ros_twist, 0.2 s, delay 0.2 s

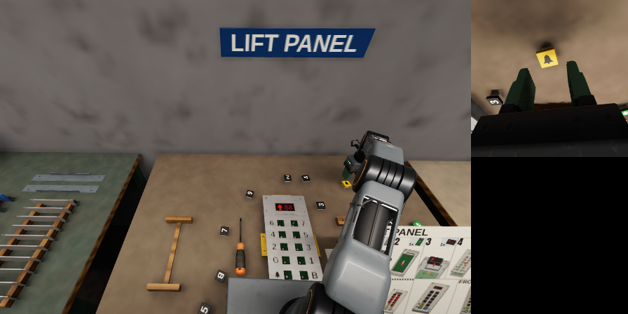R 597 -303 74, 0 0 -100, 12 -99 0, 46. Base. Camera 21 170 758, 70 3 -72, 4 -100 0

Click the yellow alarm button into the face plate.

twist: {linear: {x: 0.000, y: 0.016, z: -0.106}, angular: {x: 0.00, y: 0.00, z: 0.29}}
gripper: {position: 0.046}
cmd_vel: {linear: {x: 0.000, y: 0.000}, angular: {z: 0.00}}
